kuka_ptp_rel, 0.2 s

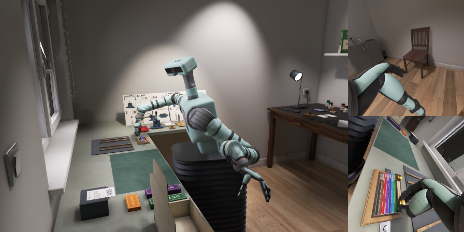R joints 6 88 -7 95 140 -69 -50, 424 -444 43, -1 -1 -100, 46 89 -1, 10, tips 12 26 104, 20 49 106, 6 50 106. L joints -40 7 77 138 55 -118 147, -48 627 116, 23 52 -82, 91 -42 -2, 81, tips 13 10 103, 18 -89 104, 3 -90 105. Torso joints 170. Base. Camera 316 1463 649, -9 -97 -24, -100 9 -2

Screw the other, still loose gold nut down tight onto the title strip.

R: PTP_REL {A1 -14.19, A2 7.59, A3 5.91, A4 7.62, A5 -8.41, A6 23.07, A7 12.67}
R: GRIP(0.0)
R: SET_index({index_x -0.2, index_y -0.5, index_z -0.9})
R: SET_middle({middle_x -0.3, middle_y -1.2, middle_z -0.9})
L: PTP_REL {A1 -0.04, A2 0.00, A3 0.19, A4 0.08, A5 0.26, A6 -0.11, A7 0.03}
